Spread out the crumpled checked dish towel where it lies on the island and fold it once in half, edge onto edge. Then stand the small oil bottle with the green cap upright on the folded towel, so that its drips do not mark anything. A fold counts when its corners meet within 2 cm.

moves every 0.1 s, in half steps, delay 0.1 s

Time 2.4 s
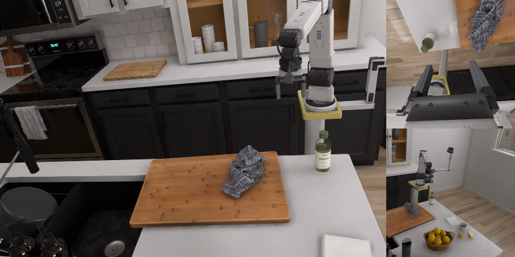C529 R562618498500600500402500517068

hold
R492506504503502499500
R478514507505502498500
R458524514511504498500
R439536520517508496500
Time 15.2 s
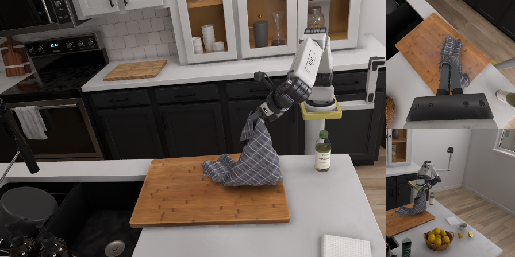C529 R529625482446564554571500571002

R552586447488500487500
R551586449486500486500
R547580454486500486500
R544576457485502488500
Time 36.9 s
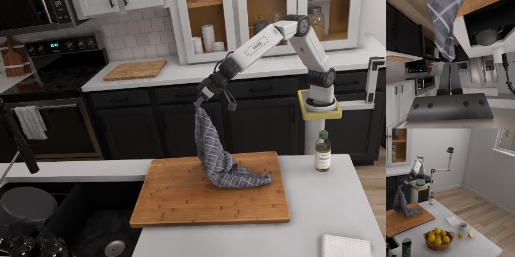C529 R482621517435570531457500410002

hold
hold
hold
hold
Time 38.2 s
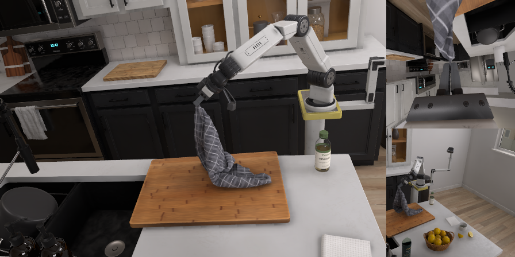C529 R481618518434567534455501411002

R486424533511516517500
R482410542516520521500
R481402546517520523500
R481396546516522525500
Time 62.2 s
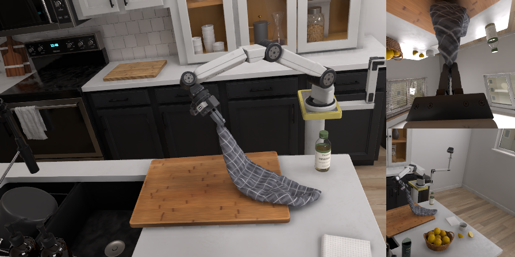C529 R501638502550576458565500576003

R450576543515500518500
R450574541516500519500
R451572539516500519500
R451572539515500518500
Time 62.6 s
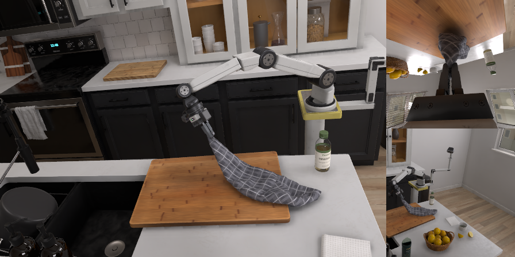C529 R490655512539586467565500576003

R450574541515500518500
R450572541516500519500
R453572540516500519500
R453570540515500518500
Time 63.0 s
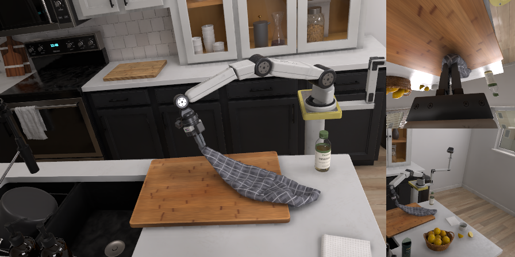C529 R480671521527594478565500576003

R456566537513500518500
R460558532513500516500
R469548525510500512500
R475540521507500509500
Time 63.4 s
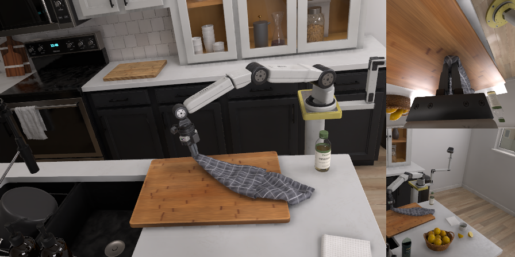C529 R469686529514598489565500576003

R481534516507500509500
R484528513506500507500
R491516507
hold
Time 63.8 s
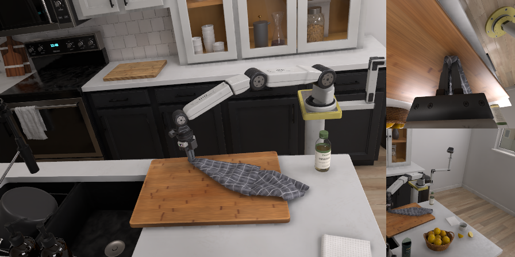C529 R466692532509599493565500576003

hold
hold
hold
R501498498500500500520
R500494500
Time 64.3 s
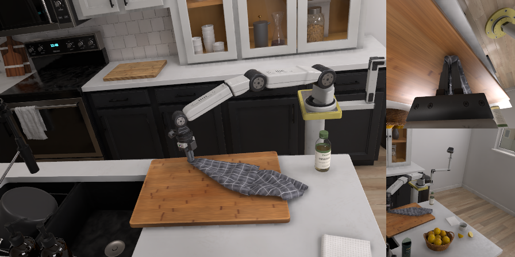C529 R465693533508599493565500576004

R500480500
R503464499
R509442493
R521424484500498500494
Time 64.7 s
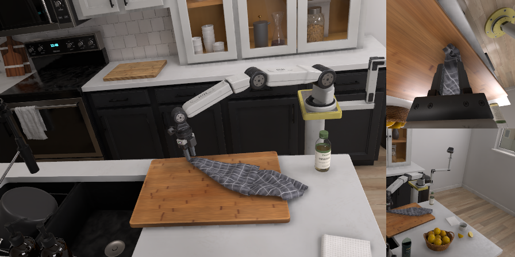C529 R466687532508599493565500576023

R538418472499496497500
R554418458496496494494
R563422451496494494500
R568424451496494494496
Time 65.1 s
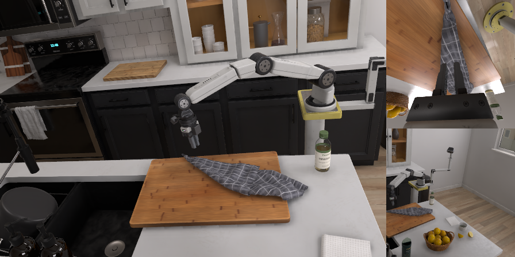C529 R477668524511599491562500578012

R568426451496494494500
R566428450496496494500
R560434454497496497500
R553442462497496497495
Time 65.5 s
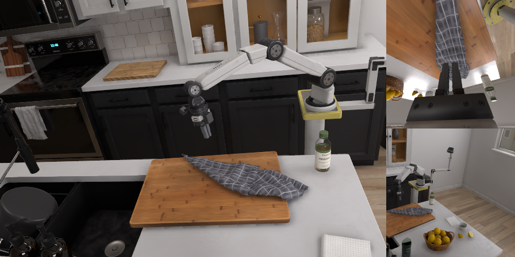C529 R489654515515598489560500580005

R538456472497496497500
R527472480
R512486490499500497500
hold
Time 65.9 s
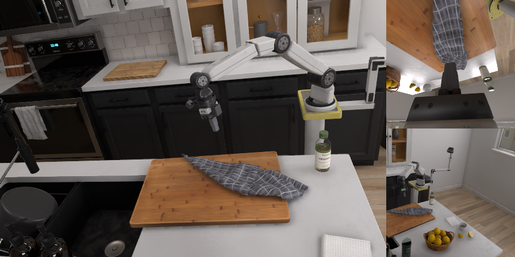C529 R497646509517598488558500582000

hold
hold
R513500494500498500500
R526500486
R543500477500498500500
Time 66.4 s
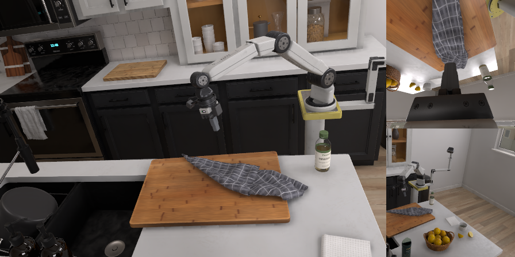C529 R499646508517598488557500582000

R556500470500496500500
R572500461500496500500
R583500456500496500500
R585500455500496500500
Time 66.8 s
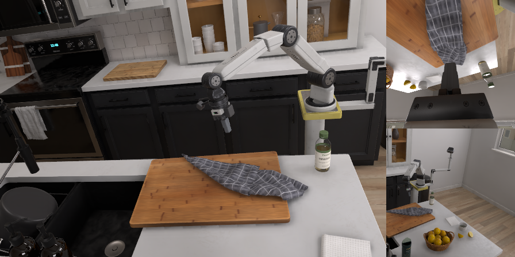C529 R512646501517598488555500583000

R585500455500496500500
R585498455500496500500
R583498454500494500500
R575500460
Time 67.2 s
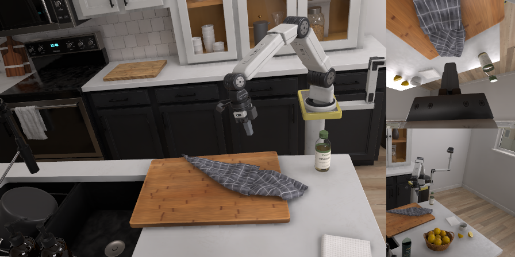C529 R530646491517598489553500585000

R561500467500496500500
R545500476
R530500483
R515500493
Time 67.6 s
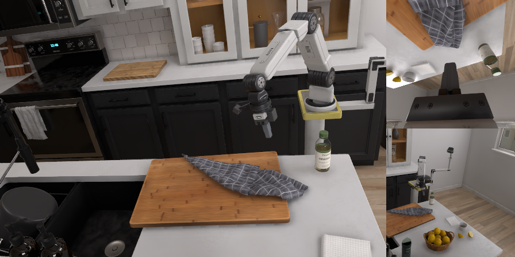C529 R541646485517598490550500586000

hold
R500500500
hold
R501502498
R508508495
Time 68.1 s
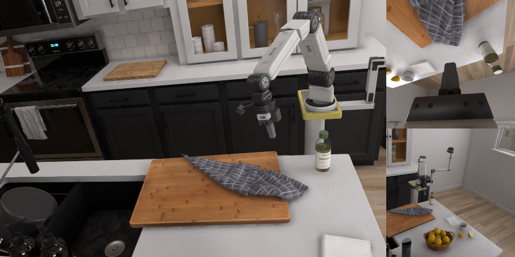C529 R543646484518598489551500586000

R519516490501500503500
R532528484504500506500
R543538477505500508500
R554550471507500511500
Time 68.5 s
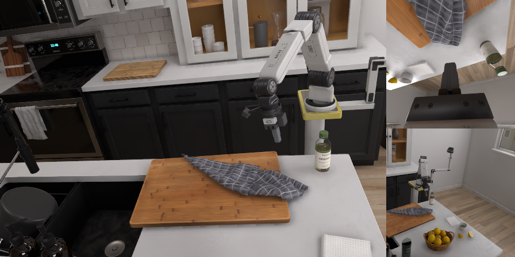C529 R549651481514599492550500586000

R561556467507500511500
R565558464507500511500
R562554466507500511500
R556548470507500511500
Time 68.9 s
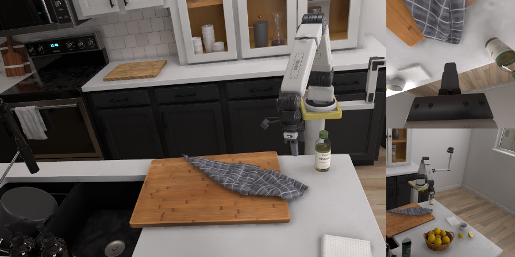C529 R563663473506600497550500586000

R546542474505500508500
R532530482502500505500
R521518489500500504500
R513510494501500503500
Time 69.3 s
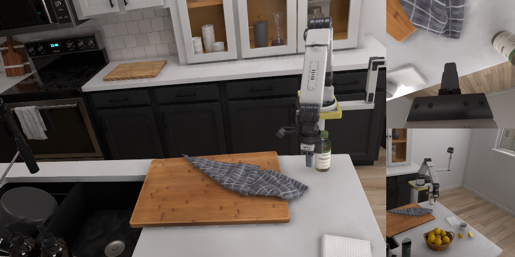C529 R570670469500600499551500586000

R505504498
hold
hold
R486498510500492500510
R471498519500480500500
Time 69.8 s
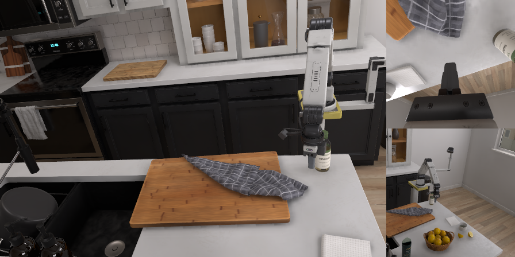C529 R571671469500600500550500587000

R454496532500468500500
R437494543500458500509
R422492554500448500500
R416492558500444500509
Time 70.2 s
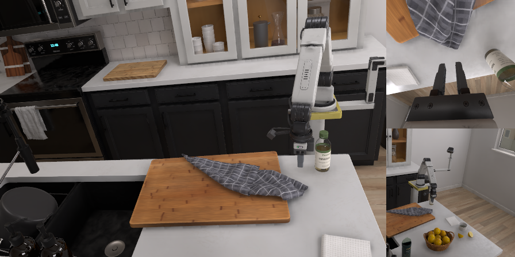C529 R559670477500600500526500597019

R413492561500442500500
R414492560500440500507
R421492556500444500500
R431494547500454500500
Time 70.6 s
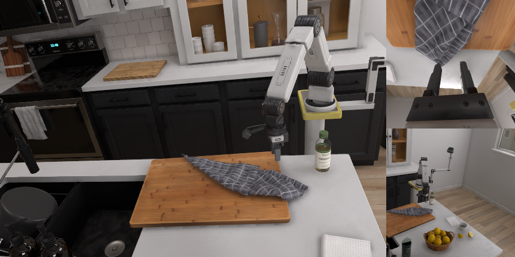C529 R543668488501600500489500599035

R449496534499466502500
R468498522501476503500
R485498511502488501500
R495500502500496500503
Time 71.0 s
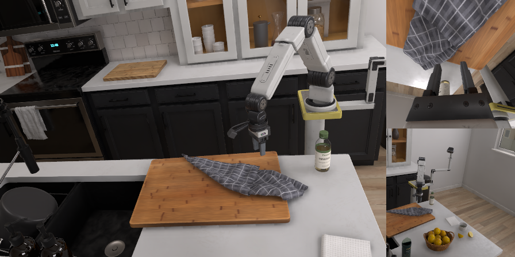C529 R532667496500600500462500592035

R500500500500500500500
hold
hold
hold
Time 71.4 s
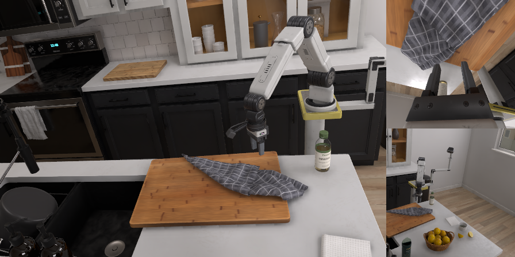C529 R531667497500600500461500592038

R493508508
R487516517
R481526529
R477530534
R480528531
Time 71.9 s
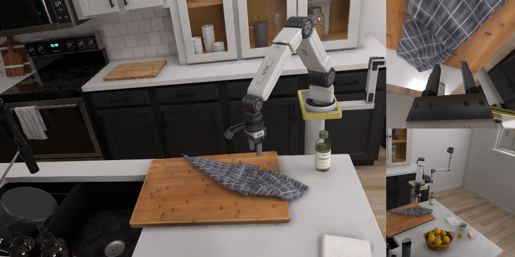C529 R529670500500600500461500592038

R486520520
R494510511
hold
hold
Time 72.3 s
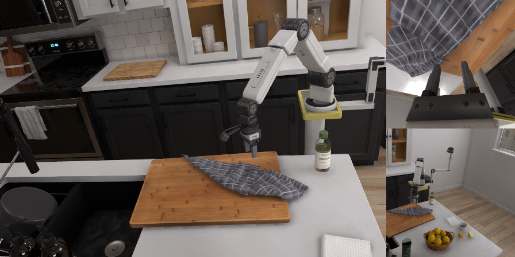C529 R526674505500600500461500592038

hold
R502502501492506499500
R504504501483514500497
R507508503474524501500
R510510502466530500497
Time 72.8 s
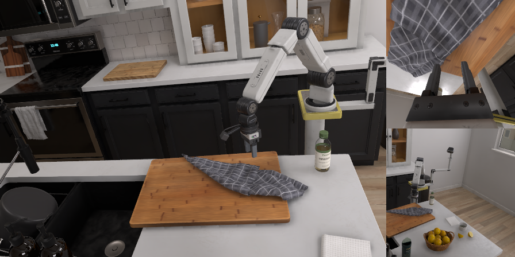C529 R526675505500600494466506594035

R510510502461532501500
R508508501463532501500
R507506503466530500500
R506506502470526500500
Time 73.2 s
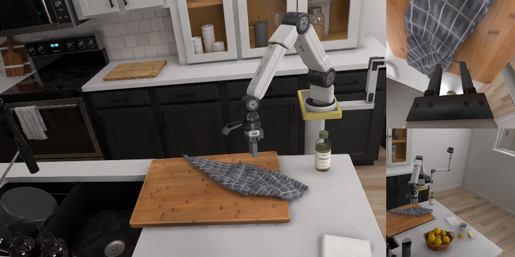C529 R528677505495595469487530594032

R506504502476522502500
R504504501478520500497
R504504501478518500500
R504504501478518500500
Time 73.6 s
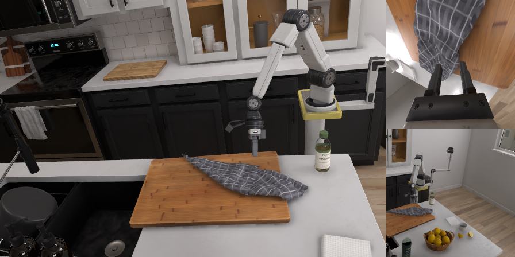C529 R529678506488587453503548588030

R504504501478520500500
R504504501477520500500
R504504501478518500500
R502504501478518500497
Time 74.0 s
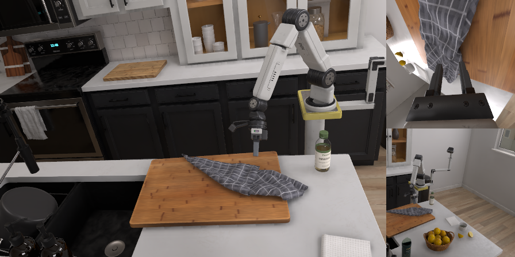C529 R530679506480579441515561578029

R500504500477520500500
R500504500474524501500
R498510495478520500500
R495520490
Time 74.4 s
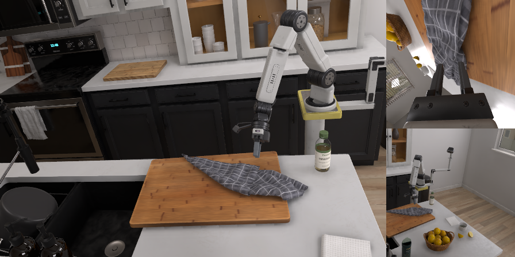C529 R531680506469566432526575561026

R494526483497502501500
R492528480
R491526479
R490522481500500500497
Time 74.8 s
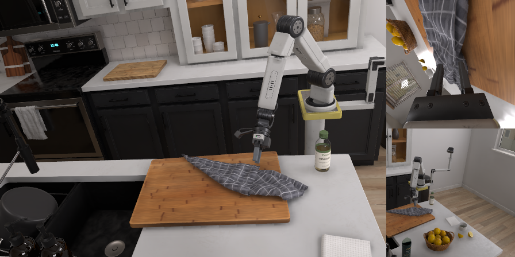C529 R529685503467564431527577558026

R494516487
R498506493500496500497
hold
R500500500500502500497
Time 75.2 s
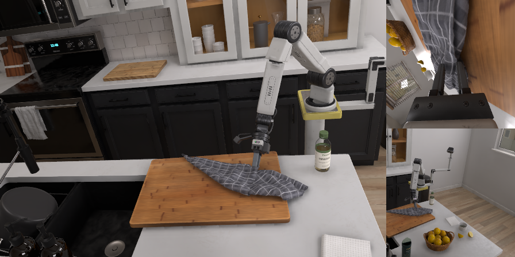C529 R528688500469564430526577559020

hold
R502500501500498500497
hold
R498500499500502500497
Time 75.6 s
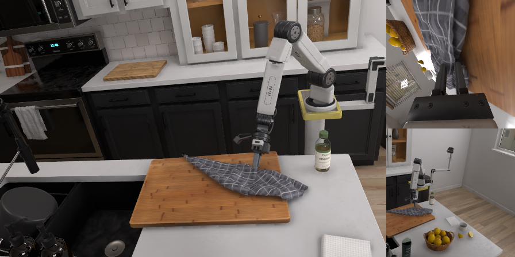C529 R528689500468564430527577558014

R498500499500502500500
R500500500500498500497
hold
R500500500500502500497
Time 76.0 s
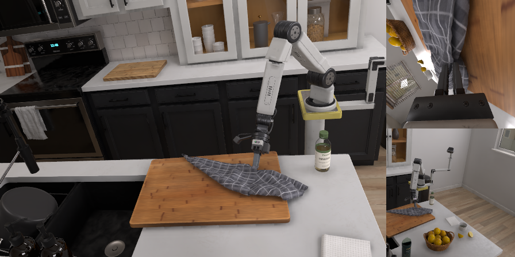C529 R528688500469564430526577559007

R498494499500504500500
R496482499
R495470496
R494462493
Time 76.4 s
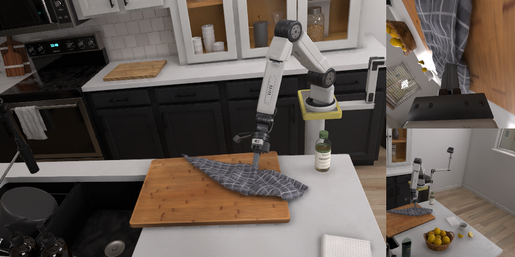C529 R528686500467564431527577558000

R494462493
R494470493
R497482497
hold
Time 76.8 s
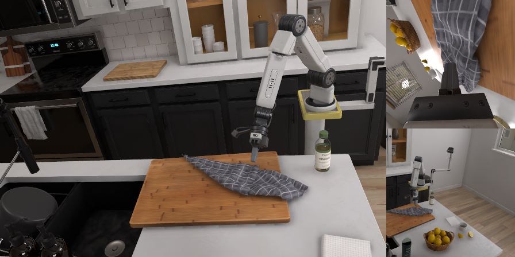C529 R526679499467564431527577558000

hold
R499502502500500500510
R505504510497500501500
R512508519493500502523
